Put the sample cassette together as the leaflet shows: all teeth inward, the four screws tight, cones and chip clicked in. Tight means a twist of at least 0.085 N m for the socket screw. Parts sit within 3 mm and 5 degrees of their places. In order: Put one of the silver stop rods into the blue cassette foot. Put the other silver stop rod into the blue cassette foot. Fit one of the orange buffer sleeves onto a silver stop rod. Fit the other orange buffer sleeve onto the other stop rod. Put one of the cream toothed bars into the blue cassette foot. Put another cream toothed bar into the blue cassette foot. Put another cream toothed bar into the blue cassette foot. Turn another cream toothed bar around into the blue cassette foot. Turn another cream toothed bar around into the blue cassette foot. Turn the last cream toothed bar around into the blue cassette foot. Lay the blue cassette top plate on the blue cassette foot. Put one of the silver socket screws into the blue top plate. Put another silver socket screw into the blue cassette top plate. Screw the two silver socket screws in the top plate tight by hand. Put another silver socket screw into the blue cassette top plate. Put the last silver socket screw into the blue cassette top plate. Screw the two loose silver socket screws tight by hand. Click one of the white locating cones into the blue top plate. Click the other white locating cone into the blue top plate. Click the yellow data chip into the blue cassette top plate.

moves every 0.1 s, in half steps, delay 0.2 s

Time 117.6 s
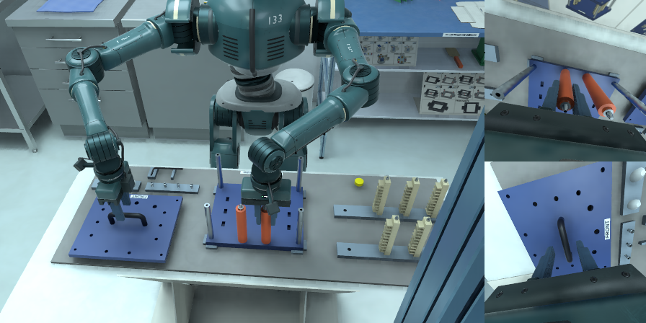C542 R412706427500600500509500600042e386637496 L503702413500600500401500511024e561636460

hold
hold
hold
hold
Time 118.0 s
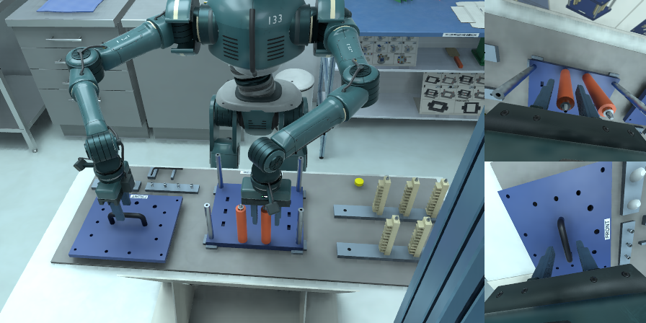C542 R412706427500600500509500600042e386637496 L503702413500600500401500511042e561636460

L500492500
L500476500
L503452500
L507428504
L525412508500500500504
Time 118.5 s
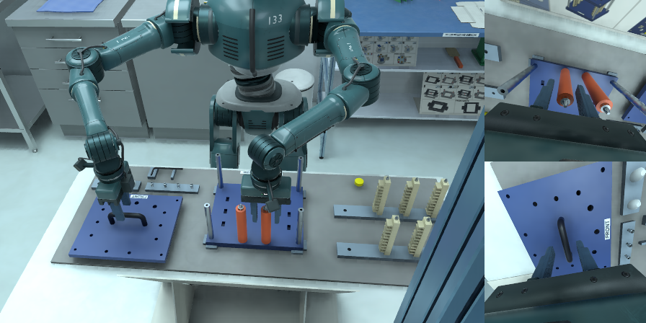C542 R412706427500600500509500600042e386637496 L503699413500600500401500511042e561635460

L549408516e559448511
L580422524e585454518
L603446530e604466529
L620472535
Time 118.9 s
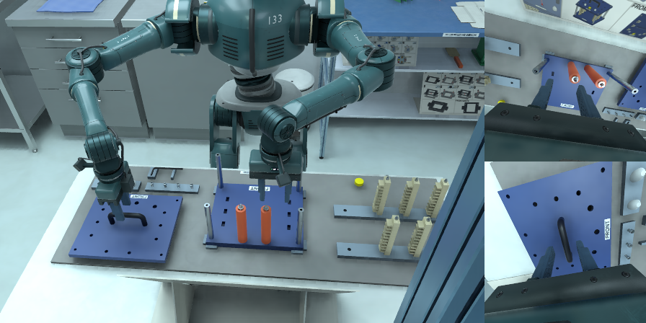C542 R412706427500600500509500600042e386637496 L511681415500600499401500511046e568626461

L631492538
L634500541
L634504541
L632510540
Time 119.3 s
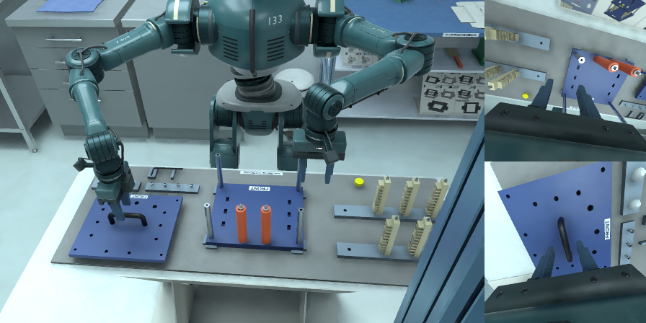C542 R412706427500600500509500600042e386638496 L536676423499600500401499511046e592622469

L631518538
L623532537e578514578
L610548534e564518573
Re500494500 L584566525
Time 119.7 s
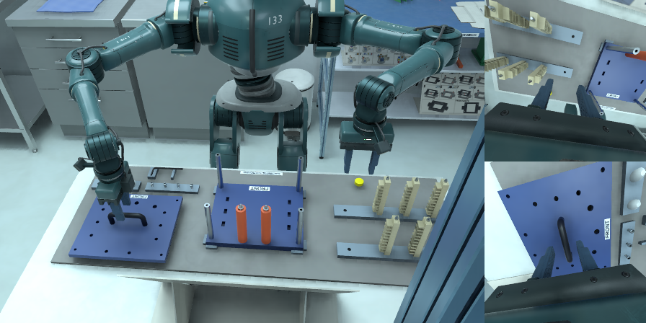C542 R412706427500600500509500600042e386638496 L563678431499600500401499511046e613625484

L555582516
L529580506
L513568503
L503548500
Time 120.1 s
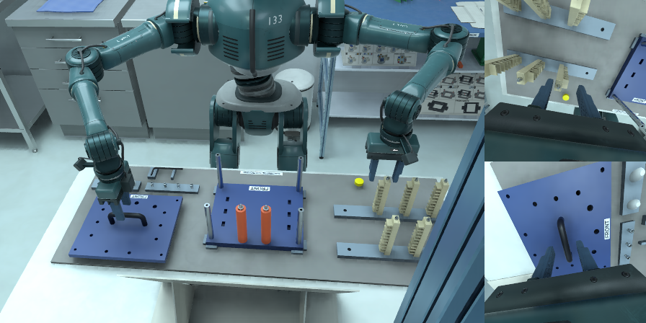C542 R412706427500600500509500600042e386637496 L578693436499600500401499511046e623629496

L500528500
L500514500
hold
hold
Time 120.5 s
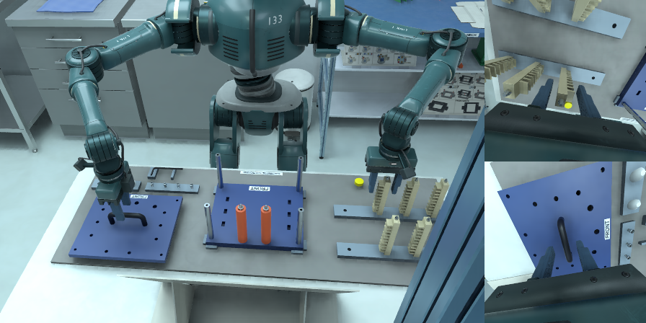C542 R412706427500600500509500600042e386637496 L579702436500600500401499511046e623633496

hold
hold
L500500500
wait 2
L500502500
L499504502500498500460
L500504503500498500460
L502502501500500500460
L500502500500500500465
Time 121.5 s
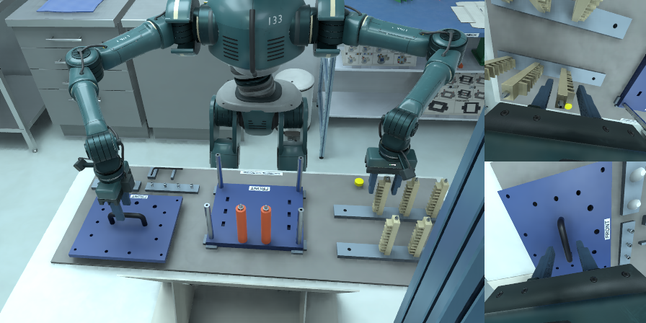C542 R412706427500600500509500600042e386637496 L579702436499600500401499510044e623633496

hold
hold
hold
hold
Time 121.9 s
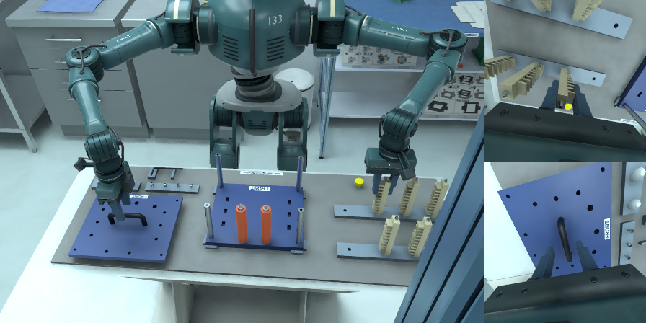C542 R412706427500600500509500600042e386637496 L579703436500600500401500510026e623633496

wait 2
L500488500
L500472500
L493454499500500500500
L479446500
L443450499
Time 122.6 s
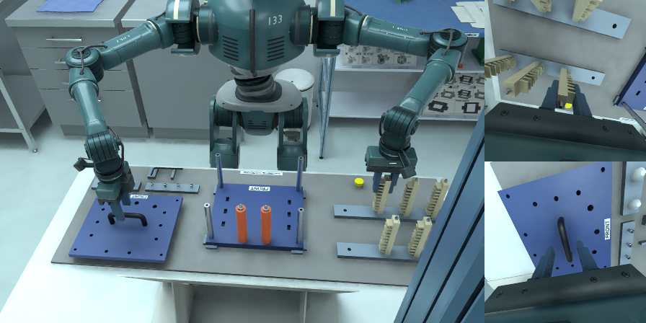C542 R412706427500600500509500600042e386637496 L579700436499600500401499510026e623632496

L410462497
L384478498
L369490496e433484427
L364498496
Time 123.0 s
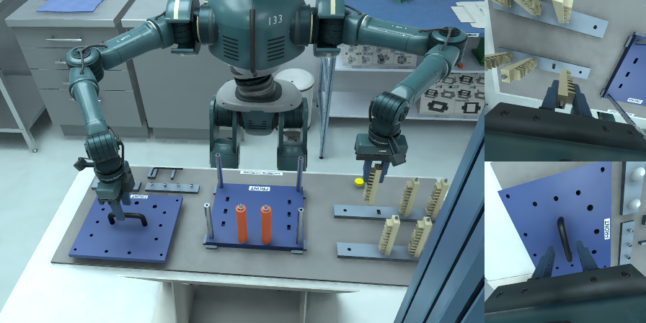C542 R412706427500600500509500600042e386637496 L569690436500600500400500510026e620630491

L364498496
L371500497
L384500498
L406500499
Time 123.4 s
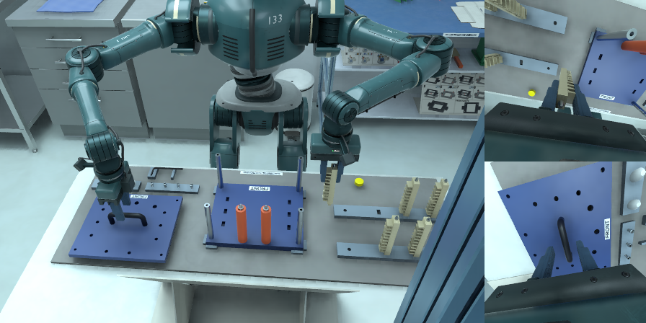C542 R412706427500600500509500600042e386637496 L541689435500600501400500510026e604628475

L432502500
L462504499
L483508498
hold
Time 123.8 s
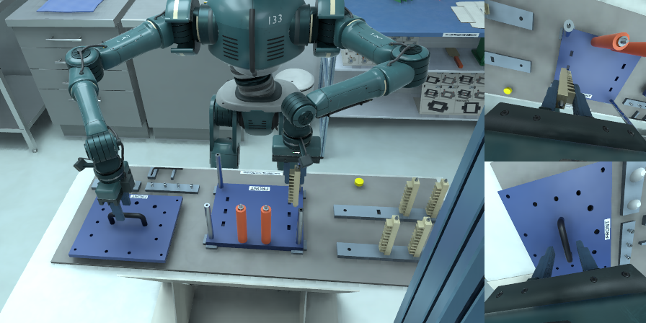C542 R412706427500600500509500600042e386637496 L521689435500600501400500510026e589628466

hold
hold
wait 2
L500512500
L500526500500502500500e500502500
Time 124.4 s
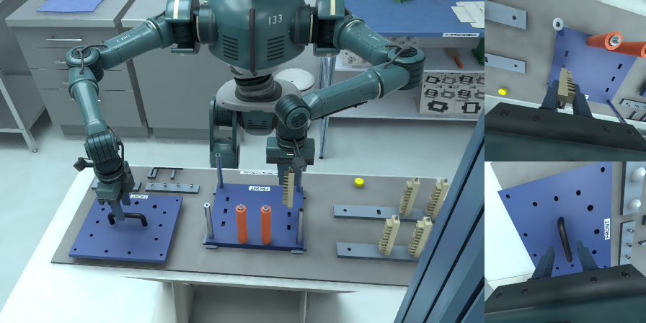C542 R412706427500600500509500600042e386637496 L519691435500600501401500510026e587628466

L502534501e498510499
L500532500e498514499
L500530500
L500524500
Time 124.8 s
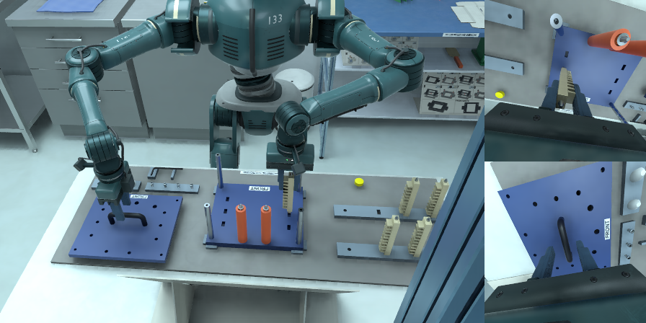C542 R412706427500600500509500600042e386636496 L519696435500600501401500511026e587630466

L500518500
L500516500
hold
L500502500
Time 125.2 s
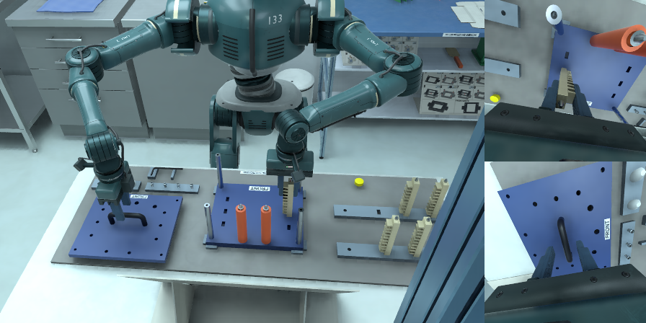C542 R412706427500600500509500600042e386637496 L519701435499600501401499511026e586632465

hold
hold
L500502500500500500518
hold
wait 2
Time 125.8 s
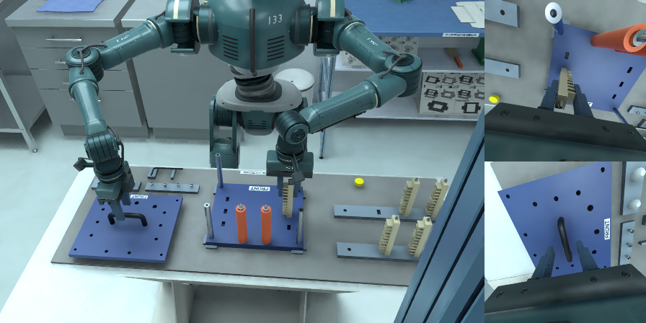C542 R412706427500600500509500600042e386637496 L519701435500600501401500511032e586633465

L500500500
hold
L500492500
L500478500
L503456500
L510436501
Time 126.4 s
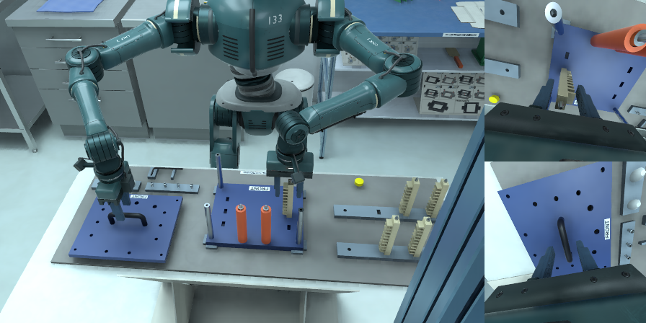C542 R412706427500600500509500600042e386637496 L519701435500600501401500511044e586633465

L531422500500500500503
L559418498
L589428500
L612448499
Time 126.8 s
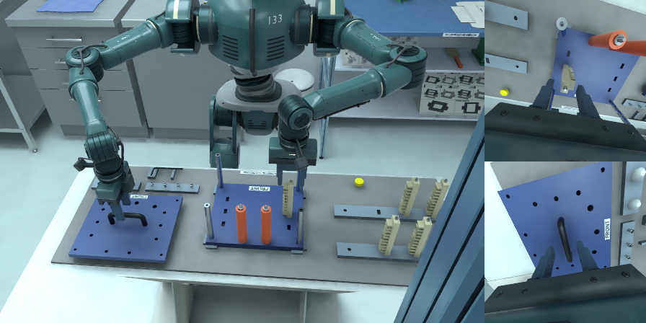C542 R412706427500600500509500600042e386637496 L521689435500600500401500511044e589627467

L628468499e587492561
L632478500e582494568
L633484501e576500571
L633490501
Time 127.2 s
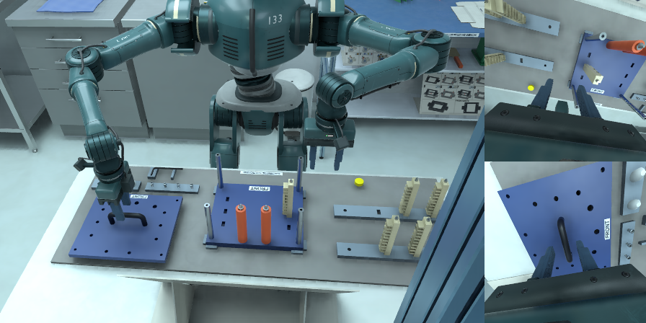C542 R412706427500600500509500600042e386637496 L543677434499600500401499511047e606623477

L633500498
L632516497
L622536499
L606560499
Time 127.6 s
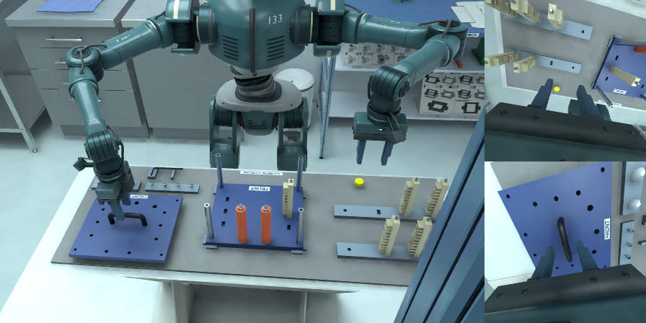C542 R412706427500600500509500600042e386637496 L571675434499600500401499511047e620625492

L581578498
L551586499
L525580498
L510568501
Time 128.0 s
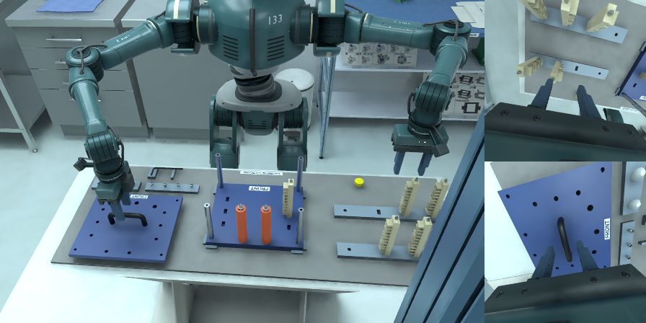C542 R412706427500600500509500600042e386637496 L593686434499600501401499511047e627630502

L501546498e500504494
L500528500
L498512499
L500506500500498500500
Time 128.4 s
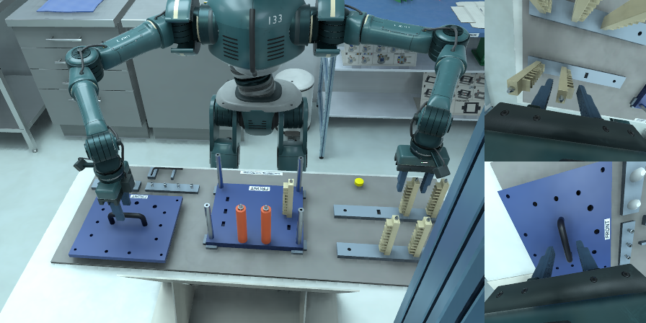C542 R412706427500600500509500600042e386636496 L597700434500600501401500511047e627633502

hold
hold
hold
hold
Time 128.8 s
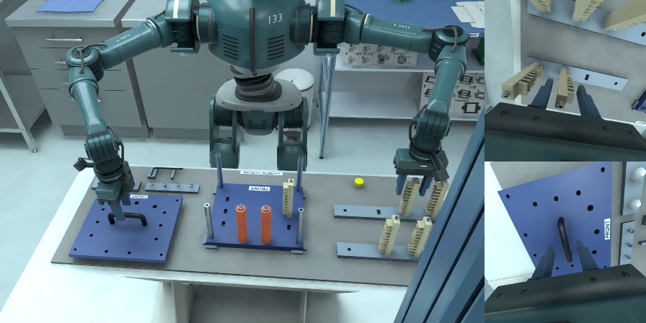C542 R412706427500600500509500600042e387636496 L597702434500600500401500510047e627633502

hold
L500504503500500500460
L500504503500500500460
L502502501500500500460
L500500500500500500463
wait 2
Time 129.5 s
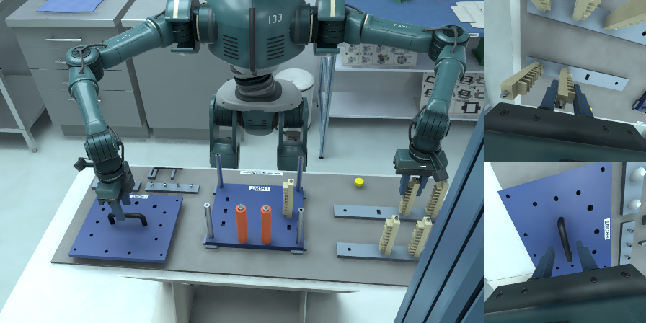C542 R412706427500600500509500600042e387636496 L597703435500600500401500510026e627633502

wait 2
L500488500
L500474500
L496460499
L487450502
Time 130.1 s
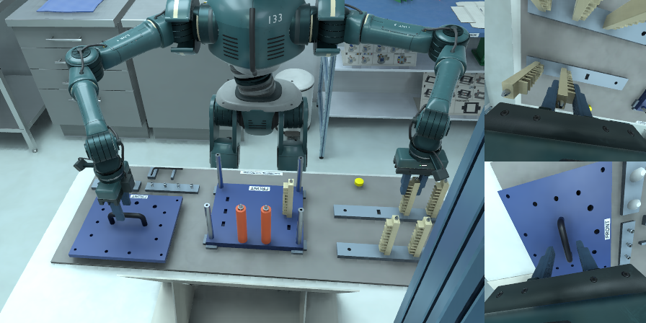C542 R412706427500600500509500600042e387636496 L597701435500600500401500510026e627633502

L461452506
L433460511
L403474514
L386486516e472488455
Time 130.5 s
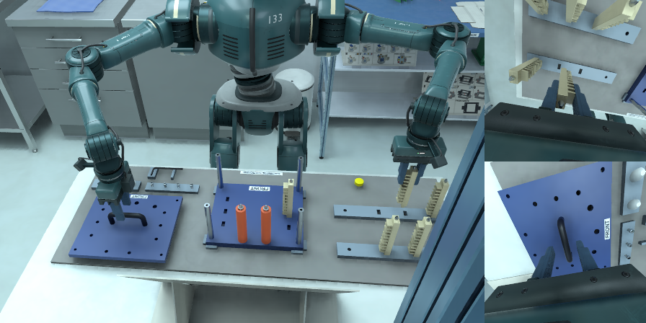C542 R412706427500600500509500600042e387636496 L591692435500600500401500510026e627631502

L378494516e463488445
L375496517e459486444
L374500521
L375500519
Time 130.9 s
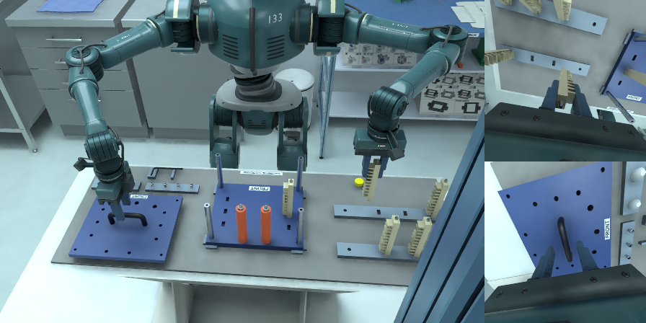C542 R412706427500600500509500600042e387636496 L568689439500600500401500510026e622629493

L375500519
L379500518
L388500517
L400500515
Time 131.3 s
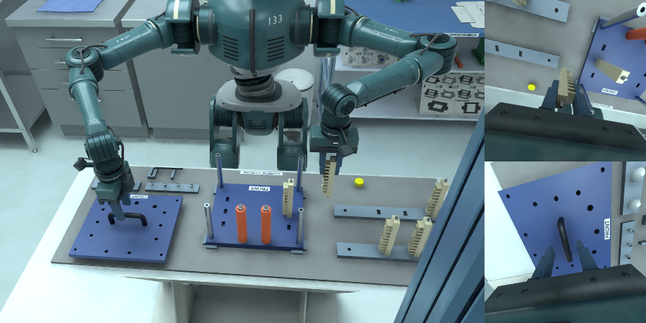C542 R412706427500600500509500600042e386637496 L542689443500600501401500510026e610628480

L421500512e441492465
L441500507
L468504504
L487508502
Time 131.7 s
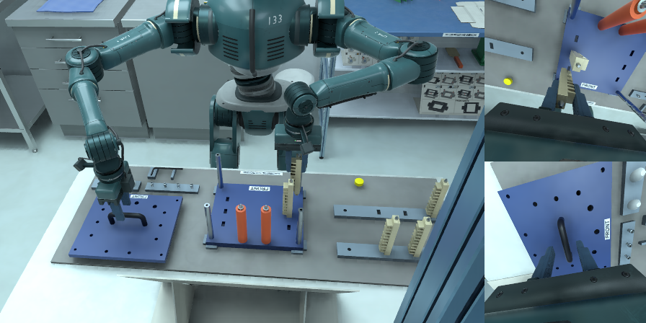C542 R412706427500600500509500600042e386637496 L523689445500600501401500510026e595627470

hold
L500502500
hold
hold
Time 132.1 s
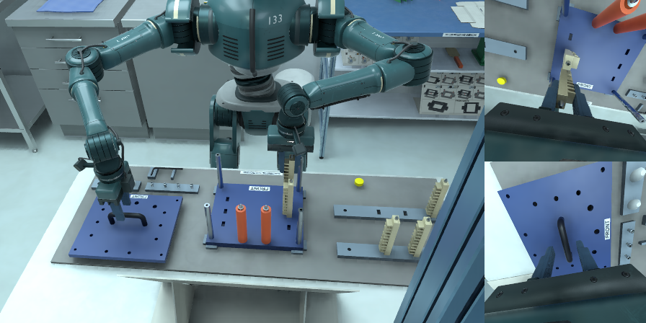C542 R412706427500600500509500600042e386637496 L520690446499600501401499510026e592627468

hold
L502512501
L502526501
L500534500
L498534499
L500530500
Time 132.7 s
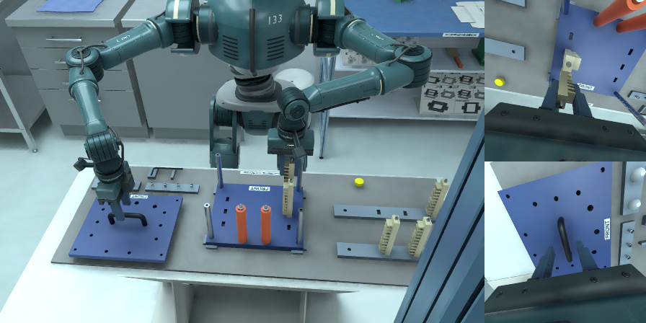C542 R412706427500600500509500600042e386637496 L520694446499600501401499510026e592629468

L500524500
L500518500
L500516500
L500510500
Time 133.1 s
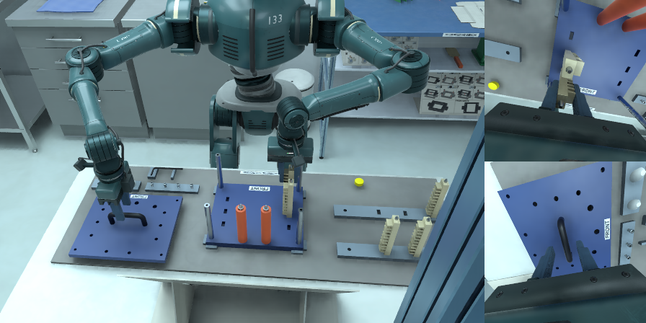C542 R412706427500600500509500600042e386637496 L520700446499600501401499510026e591632467

hold
hold
L500504500500502500518
hold
hold
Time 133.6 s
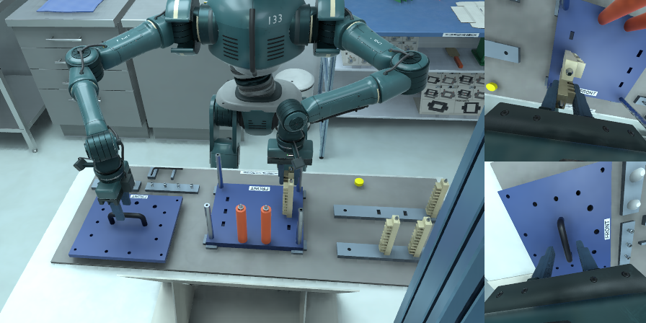C542 R412706427500600500509500600042e386637496 L520701446500600501401499510026e591633467

hold
L500496500
L500486500
L501470498
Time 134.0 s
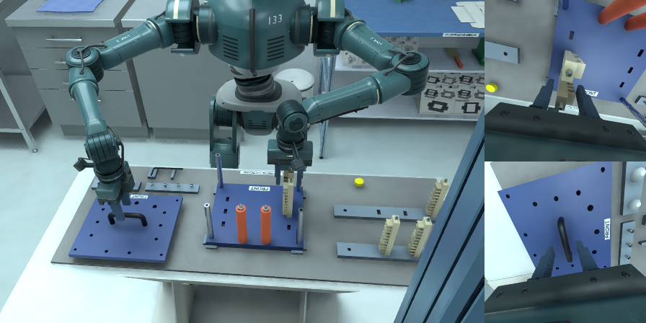C542 R412706427500600500509500600042e386637496 L520702446500600501401500511044e591633467

L506448500
L514432499
L530428496
L545432494502494501503
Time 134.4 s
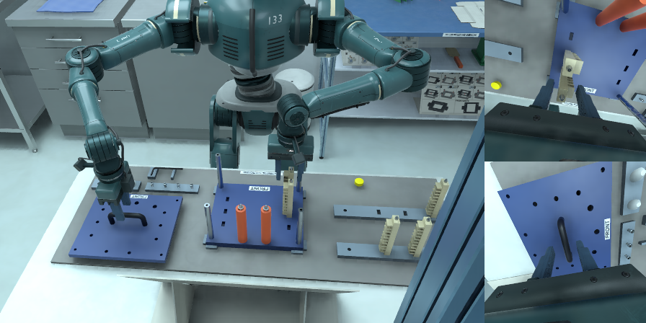C542 R412706427500600500509500600042e386637496 L520696446499600500401499511044e592630468

L556448493502464501500e543470529
L560462491500430500500e546478532
L569474491500406500500e548488536
L579480488500396500500e551492541
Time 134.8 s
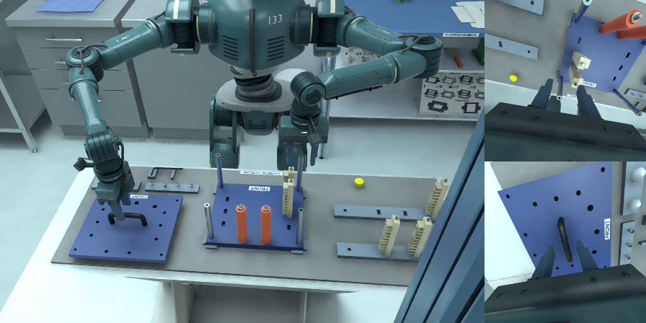C542 R412706427500600500509500600042e386637496 L529682445499600501400499501047e599624472

L593486487500392500500
L602486485500392500500
L611488484500392500500
L615488483501392498500
